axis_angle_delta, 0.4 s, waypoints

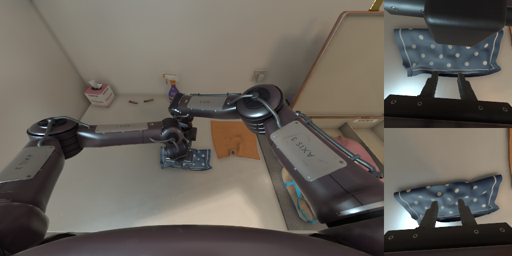R 524 37 81, -9 1 -100, -14 -99 0, 39. L 435 49 81, 23 -3 -97, -14 -99 0, 38. Base. Head 0 52. Camera 132 1 726, 62 0 -79, 0 -100 0

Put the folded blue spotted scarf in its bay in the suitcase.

right position: 0.3 -0.1 -6.2; rotation: -0.11 -0.99 0.05 1.2
left position: 0.8 -0.5 -5.6; rotation: -0.06 1.00 0.03 1.1
base: 0.0 0.0 0.0
head: 0.1 0.0
